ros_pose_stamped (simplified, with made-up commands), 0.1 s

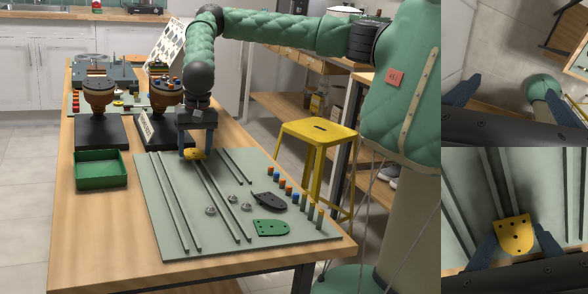R 686 -205 831, 0 0 -100, 99 -17 0, 65. L 564 563 1156, 0 0 -100, 0 -100 0, 110. Base. Camera 1142 788 1306, -44 -81 -39, -89 45 7
right_pose: {position: {x: 0.6862, y: -0.2050, z: 0.8310}, orientation: {x: 0.763, y: 0.646, z: -0.001, w: 0.002}}
right_gripper: {position: 0.0650}
left_pose: {position: {x: 0.5637, y: 0.5629, z: 1.1564}, orientation: {x: 1.000, y: 0.000, z: -0.001, w: 0.001}}
left_gripper: {position: 0.1100}
base: {forward: 0.0000, left: 0.0000, turn_left: 0.000}

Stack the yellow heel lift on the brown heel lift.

right_pose: {position: {x: 0.6862, y: -0.2050, z: 0.8311}, orientation: {x: 0.763, y: 0.646, z: -0.001, w: 0.002}}
right_gripper: {position: 0.0501}
left_pose: {position: {x: 0.5638, y: 0.5631, z: 1.1563}, orientation: {x: 1.000, y: 0.000, z: -0.001, w: 0.001}}
